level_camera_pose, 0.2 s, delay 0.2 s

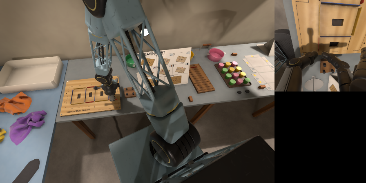R -175 835 525, 4 99 12, -10 -12 99, 10, tips 0 -19 176, 30 124 157, 0 14 178, -30 125 157. Base. Head -25 56. Camera 922, 0 83 55, 100 0 0
R456709381504599512490488599010t500500500i500500500m500500500r500500500 B500500500 E500500

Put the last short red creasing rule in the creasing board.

R474691385506599510516489598003t500503500i500501500m500497499r500499500
